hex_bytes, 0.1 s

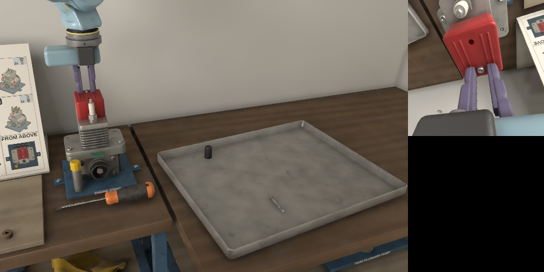R -237 300 762, 0 100 0, -95 0 -30, 15. Base. Camera 507, 1 48 88, 100 -3 0

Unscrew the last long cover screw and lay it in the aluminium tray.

800800800800800800FFF800800800
